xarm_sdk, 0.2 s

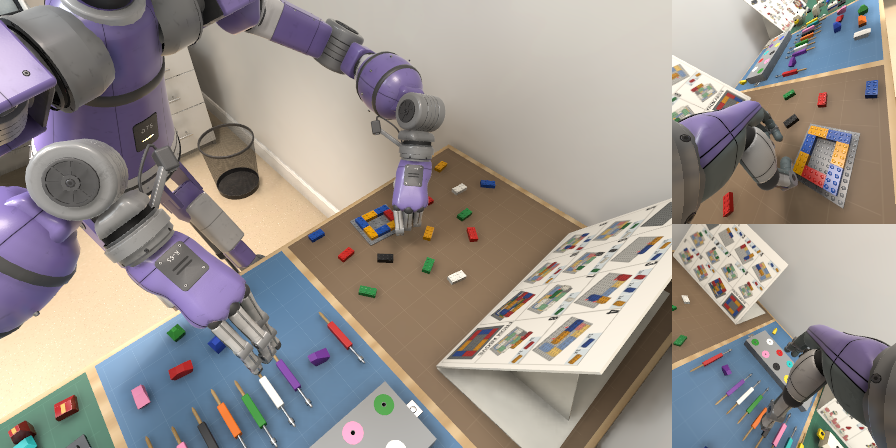R 419 -206 225, 0 0 -100, 100 0 0, 96, tips 15 -12 123, 21 106 124, 4 106 125, -13 107 122. L 465 198 33, -1 0 -100, -39 92 1, 17, tips 17 -25 106, 17 -69 108, 6 -43 74, -10 -40 66. Base. Camera 658 -331 655, -37 55 -75, 85 52 -4
right.set_servo_cartesian([418.7, -206.0, 225.3, 180.0, 0.0, 90.0])
right.set_gripper_position(850)
right.move_thumb(14.9, -12.0, 123.1)
right.move_index(21.1, 105.6, 124.2)
right.move_middle(3.9, 106.3, 125.3)
right.move_ring(-12.6, 106.7, 121.6)
left.set_servo_cartesian([464.8, 198.3, 33.0, 179.6, -0.2, -157.3])
left.set_gripper_position(147)
left.move_thumb(17.1, -24.5, 106.4)
left.move_index(16.9, -68.9, 108.0)
left.move_middle(6.4, -43.4, 74.2)
left.move_ring(-9.8, -40.1, 65.7)
base.move(0.0, 0.0, 0.0)

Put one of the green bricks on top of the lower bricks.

right.set_servo_cartesian([418.6, -205.9, 225.1, 180.0, 0.0, 90.0])
left.set_servo_cartesian([487.4, 185.3, 32.8, 179.9, -0.1, -137.6])
left.set_gripper_position(149)
left.move_thumb(17.0, -24.3, 106.4)
left.move_index(16.6, -68.9, 107.9)
left.move_middle(6.4, -43.4, 74.3)
left.move_ring(-9.9, -40.1, 65.8)
base.move(0.1, 0.0, 0.0)
